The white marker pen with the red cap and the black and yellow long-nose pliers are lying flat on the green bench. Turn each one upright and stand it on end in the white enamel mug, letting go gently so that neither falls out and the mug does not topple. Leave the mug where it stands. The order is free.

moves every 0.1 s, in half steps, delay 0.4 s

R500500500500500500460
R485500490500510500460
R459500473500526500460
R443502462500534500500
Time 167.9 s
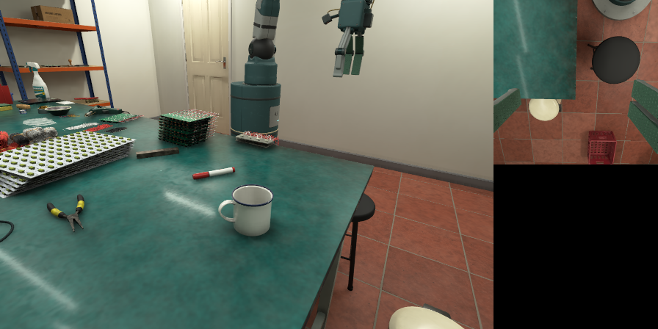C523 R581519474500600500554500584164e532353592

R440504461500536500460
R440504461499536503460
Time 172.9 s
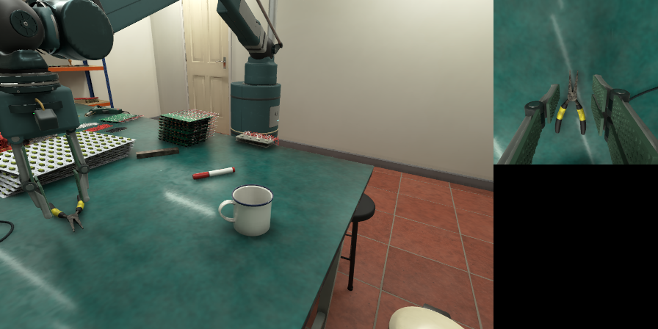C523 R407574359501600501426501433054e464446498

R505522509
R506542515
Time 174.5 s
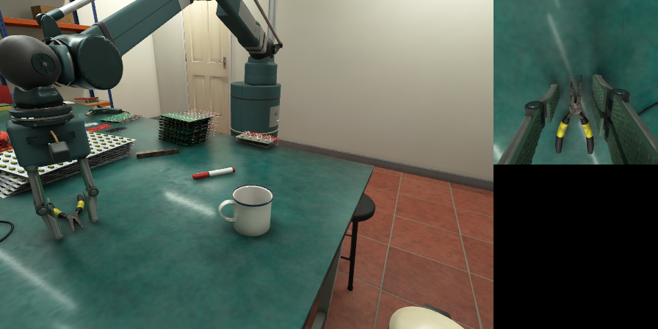C523 R408586362500600500426500433054e464448497

hold
hold
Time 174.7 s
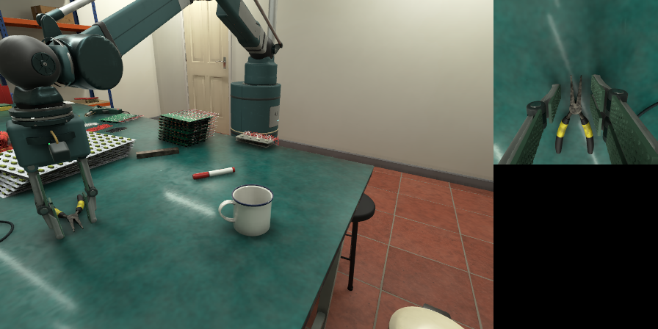C523 R408586362500600500426500433031e464448497

hold
hold
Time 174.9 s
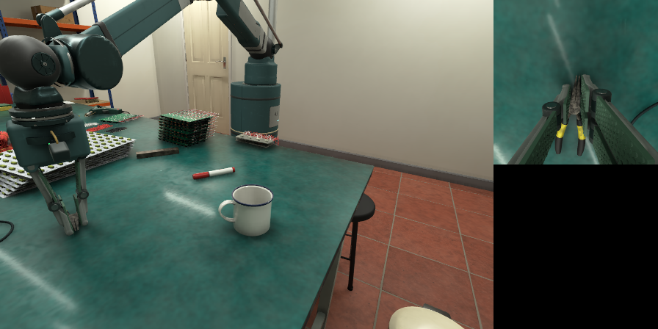C523 R408586362500600500426500433015e464448497

R500496500
R501478502
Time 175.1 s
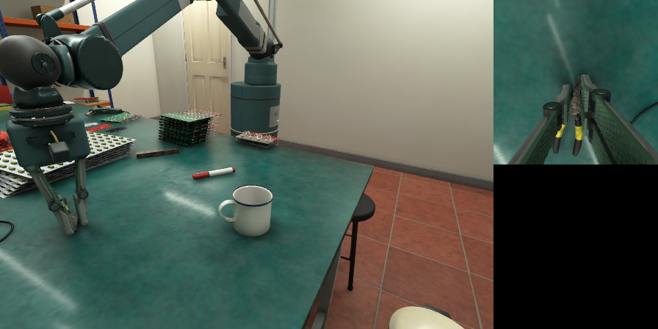C523 R408586362500600500426500433014e464448497

R505454501500498496500
R516430500495490487500
R526414501490484478500
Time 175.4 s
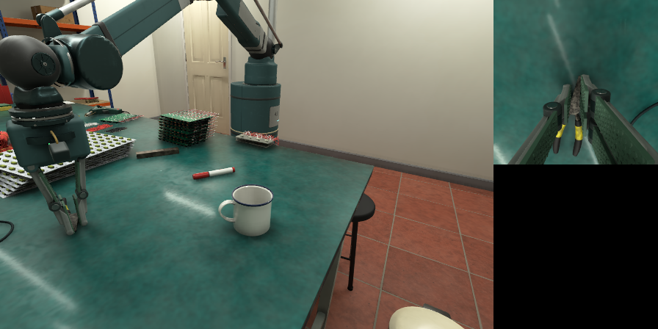C523 R408586361500600500426500433014e464448497

R541408504487482473500
R557412502486482471500
